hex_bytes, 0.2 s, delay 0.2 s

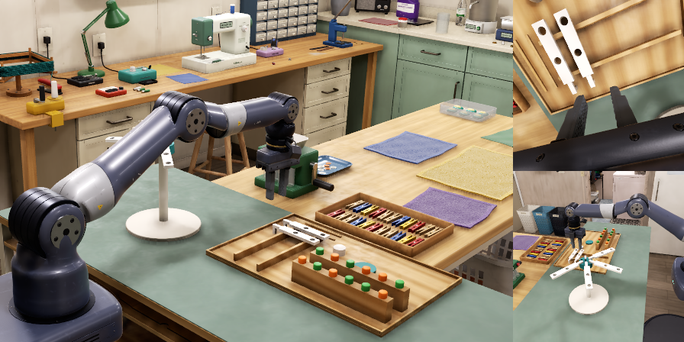R 78 738 1829, -1 100 0, -73 -1 -68, 34. Base. Camera 869, 1 35 94, 100 -4 0

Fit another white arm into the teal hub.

83D7CE8C27FA8197DAB16800800800
